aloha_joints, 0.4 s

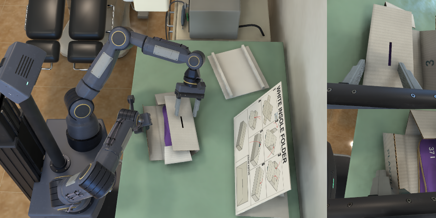R joints -9 32 49 110 -39 44 -23, 334 111 18, 12 43 -89, 97 15 21, 0. L joints 25 40 44 69 -6 86 -58, 514 137 61, -19 -62 -76, -92 -15 35, 68. Torso joints 271. Base. Camera 530 -840 1602, -6 54 -84, 100 3 -5
[0.434, 0.706, 0.770, 1.213, -0.102, 1.496, -1.015, 0.62, -0.162, 0.561, 0.856, 1.928, -0.674, 0.774, -0.410, 0.00, 0.271, 0.000, 0.000, 0.000]

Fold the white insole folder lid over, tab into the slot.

[0.449, 0.681, 0.781, 1.257, -0.096, 1.459, -1.024, 0.45, -0.162, 0.561, 0.856, 1.927, -0.674, 0.774, -0.410, 0.00, 0.271, 0.000, 0.000, 0.000]
